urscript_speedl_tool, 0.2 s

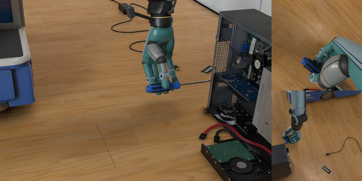R 86 478 920, 28 65 -70, -28 76 59, 19, tips 19 38 148, 25 75 149, 5 73 149, -14 70 145, -33 71 130. Camera 573, 1 47 88, 100 -3 0

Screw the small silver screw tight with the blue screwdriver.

speedl(in_tool([-0.002, 0.000, 0.000, 0.00, 0.00, 0.00]), a=5)
rq_move(247)
set_thumb([0.000, 0.000, 0.000])
set_index([0.000, 0.000, 0.000])
set_middle([0.000, 0.000, 0.000])
set_ring([0.000, 0.000, 0.000])
set_little([0.000, 0.000, 0.000])
